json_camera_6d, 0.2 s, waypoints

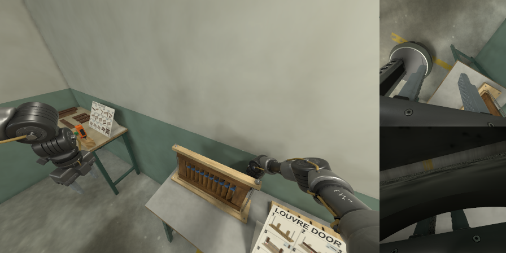R 382 412 845, 8 75 65, 85 29 -43, 22. L -392 217 487, 0 83 56, 23 -55 80, 54. Base. Camera 837, 0 -83 -56
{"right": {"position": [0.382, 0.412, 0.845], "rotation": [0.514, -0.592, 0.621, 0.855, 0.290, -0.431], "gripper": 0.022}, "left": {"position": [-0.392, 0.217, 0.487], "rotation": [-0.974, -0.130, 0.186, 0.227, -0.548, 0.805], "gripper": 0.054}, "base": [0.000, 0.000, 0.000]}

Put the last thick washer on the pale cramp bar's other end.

{"right": {"position": [0.393, 0.401, 0.824], "rotation": [0.514, -0.591, 0.621, 0.854, 0.290, -0.431], "gripper": 0.000}, "left": {"position": [-0.392, 0.217, 0.487], "rotation": [-0.974, -0.130, 0.186, 0.227, -0.549, 0.804], "gripper": 0.054}, "base": [0.000, 0.000, 0.000]}
